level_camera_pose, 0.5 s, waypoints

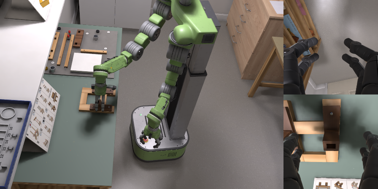R -106 1474 1210, 0 100 4, 1 4 -100, 126, tips 19 -71 147, 18 72 147, -18 72 147, -18 -72 147. L 202 1540 968, 1 100 0, 94 -1 -33, 50, tips 18 33 146, 18 -33 147, -18 -33 147, -18 33 147. Base. Camera 1579, 7 76 65, 100 -10 0
R474869552500600504501504400126t500500500i500500500m500500500r500500500 L550885492501600500594499467050t500500500i500500500m500500500r500500500 B500500500

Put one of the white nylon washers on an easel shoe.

R474866555500600504496504400118t500508499i500494499m500493499r500507499 Lt500501500i500499500m500499500
